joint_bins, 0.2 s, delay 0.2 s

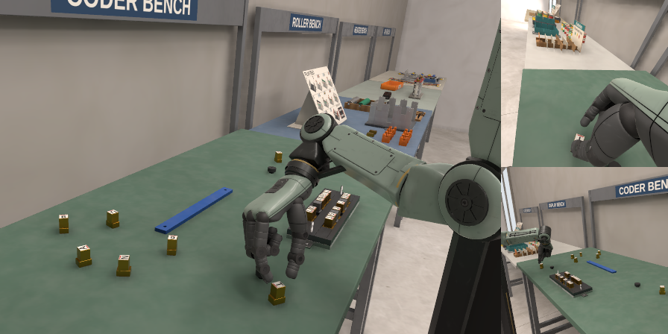R joints 96 -4 99 43 -109 -72, 190 -262 921, 9 36 -93, 99 -13 5, 15, tips 20 32 148, 21 80 150, 8 52 90, -13 48 79. Torso joints 825. Base. Camera 661 256 1323, -57 -76 -31, -81 57 9

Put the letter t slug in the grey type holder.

128 128 127 128 129 127 29 128 128 128 128 126 128 128 128 128 128 128 128 128 128 128 128
